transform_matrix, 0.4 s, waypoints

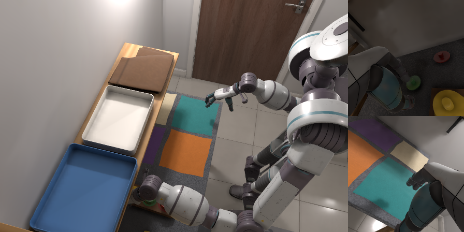R 354 -218 113, 0 0 -100, 100 0 0, 119, tips 21 -14 152, 30 130 154, 6 130 155. L 723 474 83, 12 6 -99, -88 -46 -14, 36, tips 22 -30 154, 30 -86 154, 6 -86 154. Base. Camera 420 898 1522, 10 -57 -82, -97 -23 4
right matrix: 0.000 1.000 0.001 0.354 1.000 0.000 0.000 -0.218 0.000 0.001 -1.000 0.113; gripper: 0.119; thumb: 0.021 -0.014 0.152; index: 0.030 0.130 0.154; middle: 0.006 0.130 0.155
left matrix: 0.466 -0.876 0.123 0.723 -0.885 -0.462 0.060 0.474 0.005 -0.137 -0.991 0.083; gripper: 0.036; thumb: 0.022 -0.030 0.154; index: 0.030 -0.086 0.154; middle: 0.006 -0.086 0.154
base: 0.000 0.000 0.000

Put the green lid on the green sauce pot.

right matrix: 0.000 1.000 0.001 0.355 1.000 0.000 0.001 -0.218 0.001 0.001 -1.000 0.113
left matrix: 0.466 -0.875 0.128 0.778 -0.885 -0.462 0.063 0.493 0.004 -0.142 -0.990 0.054; middle: 0.006 -0.087 0.154
